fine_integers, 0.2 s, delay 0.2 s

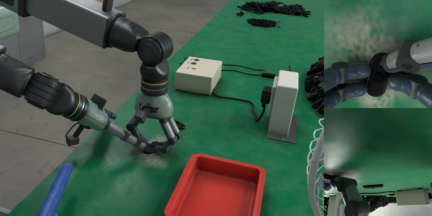R 566 112 20, 43 65 -63, -83 56 2, 126, tips 0 -75 146, 12 74 146, -12 74 147. L 646 95 1, 1 0 -100, -99 11 -1, 20, tips 0 19 130, 12 -16 131, -12 -19 131. Camera 891 -609 475, -27 85 -44, 95 32 4
56602,11178,1986,-10734,20426,5325,12610,0,-7518,14574,1152,7422,14645,-1151,7366,14673,64556,9540,127,-20956,23378,-123,1983,0,1944,12985,1151,-1604,13093,-1151,-1893,13088

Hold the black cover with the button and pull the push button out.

56368,11452,466,-10387,21032,6394,11710,0,-5918,15074,1152,7344,14646,-1151,7360,14675,64429,9566,22,-21817,22563,-123,497,0,1021,12451,1152,-750,12677,-1151,-1011,12666
